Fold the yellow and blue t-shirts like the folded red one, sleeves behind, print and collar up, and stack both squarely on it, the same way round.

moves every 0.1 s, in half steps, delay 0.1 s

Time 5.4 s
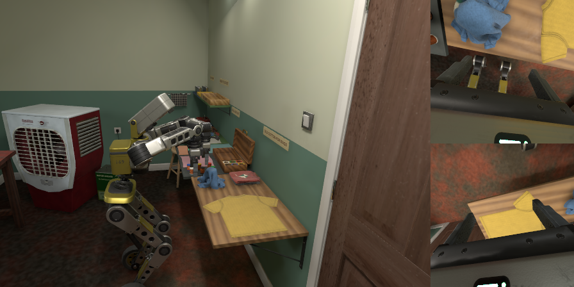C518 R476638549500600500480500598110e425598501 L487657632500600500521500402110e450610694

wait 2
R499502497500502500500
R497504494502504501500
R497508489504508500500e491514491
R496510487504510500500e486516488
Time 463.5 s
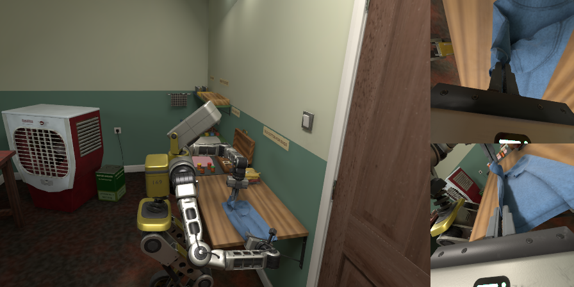C518 R542697507468517593588542522004e489677448 L530688566484598493598517511005e517641638

R510506503489504530500 L522518505499516511500
R510508503489504530500 L521520507499514511500
R510508503490504528500 L521522507498514512500
R508506502490506528500 L521522507498514512500
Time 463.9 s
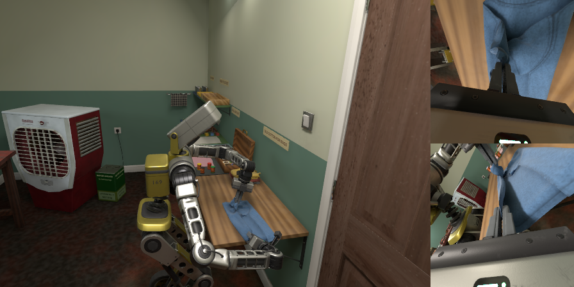C518 R545698508467517593575565515004e493676449 L535692567473596494596527498005e518644635

R508508502489506530500 L520520506501514512500
R509508500489504530500 L517520506501514512500
R506508501490504528500 L518522505500512509500
R506508501490504528500 L518522505500510509500
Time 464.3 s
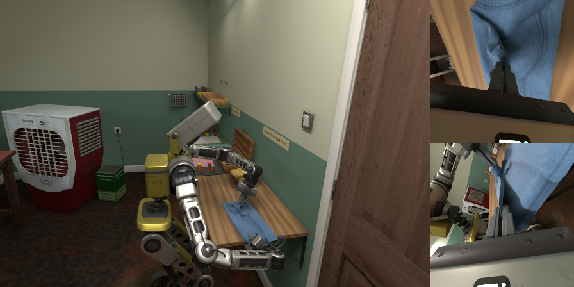C518 R547700508466517593559581507004e495676449 L539697569464593497593536488005e519646630

R506508501490504528500 L516520504500510509500
R504508500491504527500 L513518505501510507500
R503506499491504522500 L511516506501508507500
R503506499494502517500 L508512502500506504500
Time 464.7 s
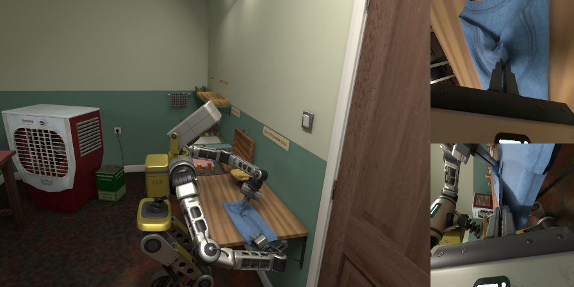C518 R548702508466517592541591499004e497676450 L543701570458591500589541481005e520647625

R503504499496500512500 L506508501501504503500
R502502501497500505500
hold
hold
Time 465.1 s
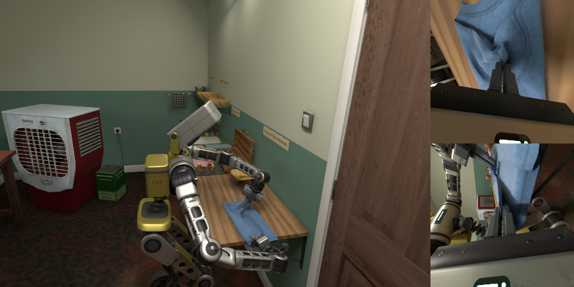C518 R548702508465517592535594496004e498676450 L544703570456590501588543479005e520648623

hold
L502500501500500500497
R498500499500500500504 L502500501500500500504
R499500497 L500500500498500499500
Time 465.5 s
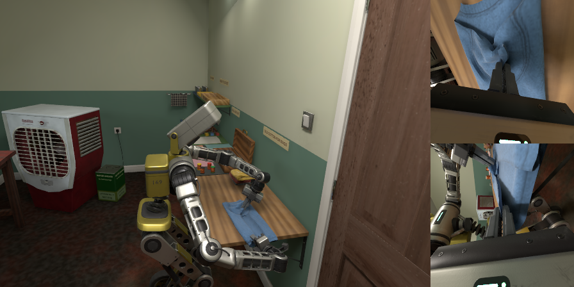C518 R548702508465517592535594496005e498675450 L544703570456590501588543479007e520648623

R502500496500500500507 L501502498499500497507
R502500496 L503502499500500496500
R502500496 L505502498498500495500
R502500492 L510502498497502492500
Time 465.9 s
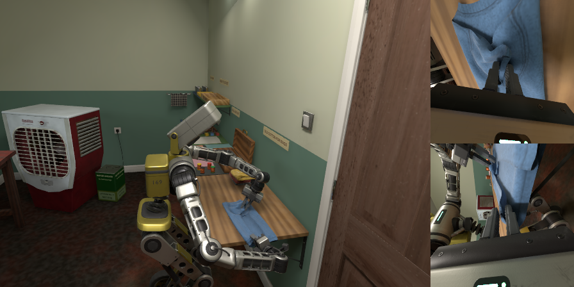C518 R548703508465517592535594496013e498675450 L544703570458591501589541479014e520648624

R503500490 L515502497497502489500
R504500488 L521502495497502487500
R505498487 L523502494497502487500
R506500485 L524504492497504487500
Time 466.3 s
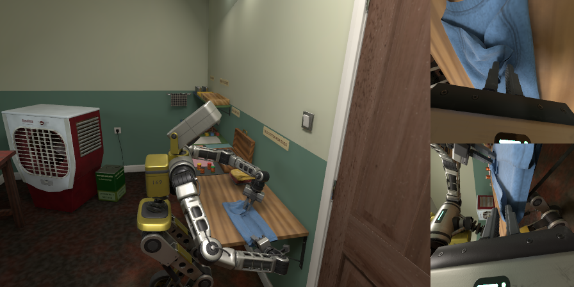C518 R549702505465517592535594496013e498675450 L548703569466594499591533477014e520647624

R506500483 L524502492496504487500
R505500482500502500500 L522498493496504487500
R505500482500504500503 L519492494497506489504
R506500480500504500500 L516480495497510489500
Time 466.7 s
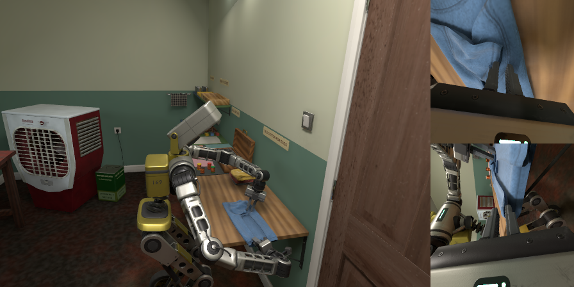C518 R550702502466517592535594495013e499674450 L553703568475597498593524473016e520646624

R507498477500504500500 L516470495497512489500
R507498477500504500500 L513464497497512489500
R507498479500506500500 L510462498496514491505
R506496483 L500466504497520489500
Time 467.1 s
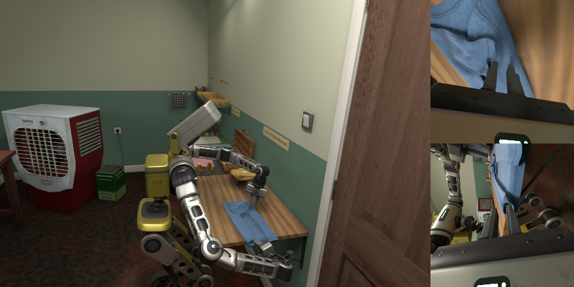C518 R552702497469517593534594494016e499673449 L556697567482598497592516464023e521642625

R507496486498504499503 L487470511496526487500
R508496488498504499500 L472470519494530486500
R508494488498504499500 L458470528496532487505
R507490490496504498500 L448474531496534487500
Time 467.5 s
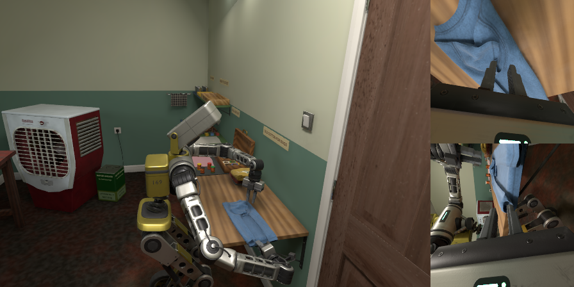C518 R553701494472518594535593492019e499672448 L550689571493600496583504444028e519638635

R509490491496504500500 L442478533495534488500
R508490493497504501500 L443486531495534488500
R509490496496504498500 L448494527497534489503
R509488496495502497503 L450500523502532492500
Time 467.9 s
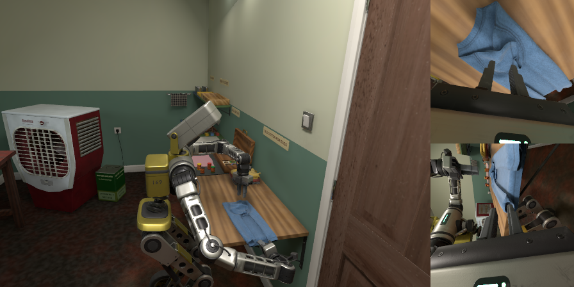C518 R555699492475521595535593489019e499671447 L540686576501600494568495427031e515637646

R509486496492502498500 L449506521506532492500
R508484497492502498500 L450512519506534492500
R508482497492500498500 L451516517505534494500
R510482498492500498500 L456520516505530496500
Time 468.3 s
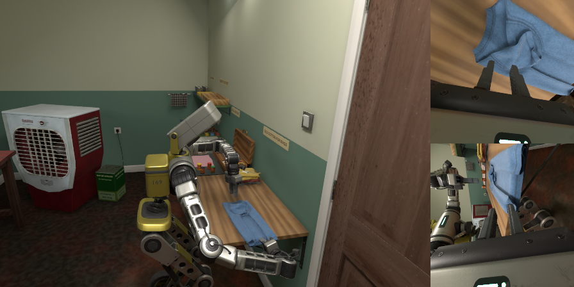C518 R557695491477527593536592483022e499667445 L528688581507600496544494411031e510638654

R507484499494502499500 L462520512503524495500
R506488501 L471516508503518495500
R504492500498500499500 L480512503504512497500
R503496499498500499500 L490508502503506499500
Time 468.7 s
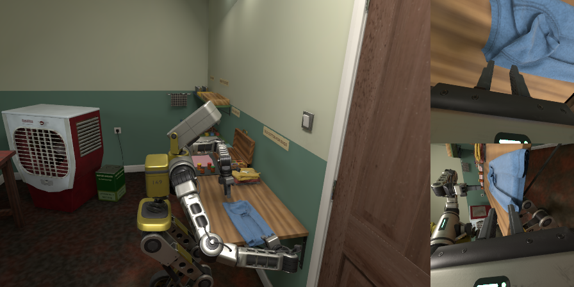C518 R559693491478530593537591479022e500666444 L521691583510600498531495405031e508639656

L497502501500502500500
L500500500
hold
R500500500500500500503
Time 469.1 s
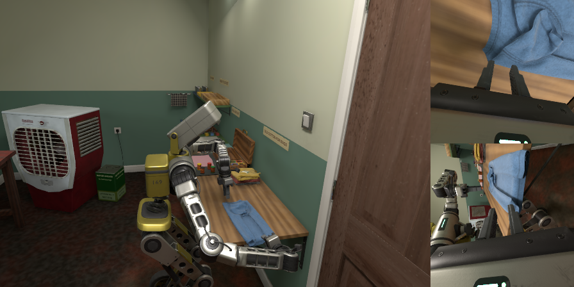C518 R559692491478531593537590479022e499665444 L521692583510599498530495405031e508639656

R500496504498500499500
R501490512494500499500 L499500502
R501484521490500497500 L498500504500502500500
R501480528488500498500 L498500504
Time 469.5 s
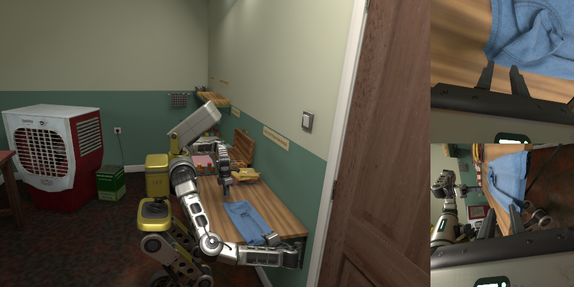C518 R559691493478534592538590476025e499665443 L521692583510600498530495405031e508639656

R502478535484500496500 L498502504500502500500
R501474541482500495500 L497502505500504500500
R499476549482500495500 L497502505
R500480552479500496500 L498502504500502500500
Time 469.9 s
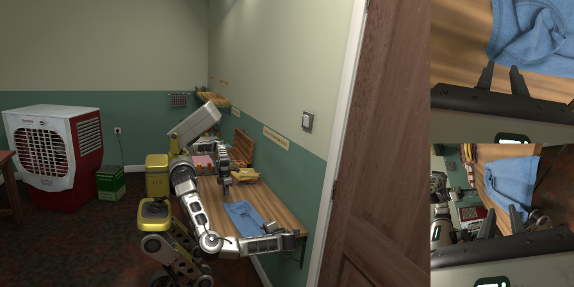C518 R559686501479545587540585466025e499662442 L520692584510599497527495404031e507639657

R502484553479500496500 L496502503500502500500
R503486555478502495503 L496504503500502500500
R502492562475502496500 L498504504500502500500
R503494564472504497500 L498504504
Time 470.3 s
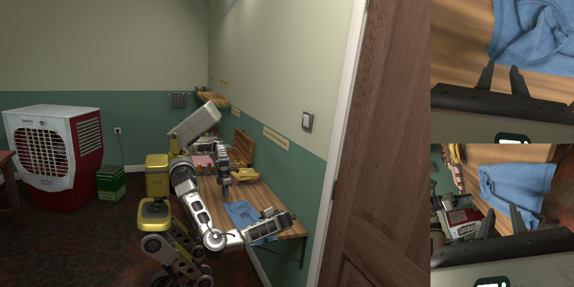C518 R559683515481562576543575450028e504660444 L520693585510599497526495404031e506640658

R503494569471504496500 L498506504
R504496572469506495500 L499506502
R503496576468506497500 L499506502
R501498577470504498503 L499506502
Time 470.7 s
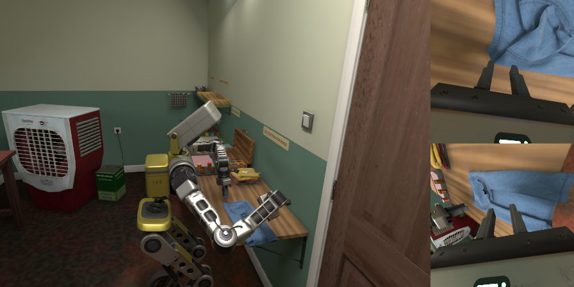C518 R560682530485578561542560432028e515661452 L519694586510599497526495403031e506640659

R498498578471504496500 L498508504
R496500577471506496500 L499508502
R495502579470508498500 L499506502
R494506578469508500500 L499506502
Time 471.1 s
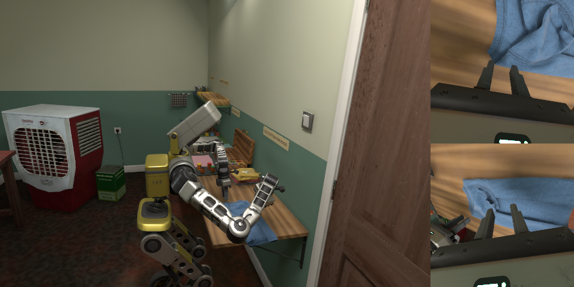C518 R559682545489589545541545421031e526660463 L519696586510599497526495403031e505641659

R492512581469510500500 L497506501
R490516585469510500500 L498506499
R486518587470510500500e538474605 L500506500
R487520586471510499500e533456602 L499506502
